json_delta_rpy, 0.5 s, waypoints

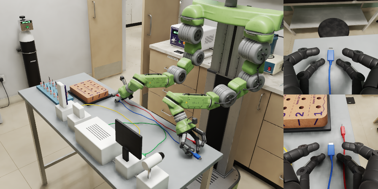R 476 -389 32, -1 -72 -69, -100 0 1, 44, tips 18 -30 131, 18 30 131, -18 21 146, -18 -21 146. L 511 230 33, 7 72 -69, 99 -10 0, 44, tips 18 30 130, 18 -30 130, -18 -21 147, -18 21 147. Base. Camera 1322 727 799, -60 -65 -47, -74 67 3

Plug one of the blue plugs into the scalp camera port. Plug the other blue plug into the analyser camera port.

{"right": {"position": {"x": -0.3, "y": -0.2, "z": -5.0}, "rotation": {"roll": 0.1, "pitch": -0.1, "yaw": 0.7}, "thumb": {"thumb_x": 0.0, "thumb_y": 0.0, "thumb_z": 0.2}, "index": {"index_x": 0.0, "index_y": -0.2, "index_z": -0.8}, "middle": {"middle_x": 0.0, "middle_y": -0.3, "middle_z": -1.1}, "ring": {"ring_x": 0.0, "ring_y": -0.4, "ring_z": 0.1}}, "left": {"position": {"x": 0.7, "y": 0.1, "z": -5.6}, "rotation": {"roll": -0.1, "pitch": -0.3, "yaw": -0.1}, "grip": 0.34, "thumb": {"thumb_x": 0.0, "thumb_y": -0.1, "thumb_z": 0.0}, "index": {"index_x": 0.0, "index_y": 0.3, "index_z": -0.2}, "middle": {"middle_x": 0.0, "middle_y": 4.0, "middle_z": 0.0}, "ring": {"ring_x": 0.0, "ring_y": -4.2, "ring_z": 0.0}}, "base": {"forward": 0.7, "left": 0.2, "turn_left": 0.0}}
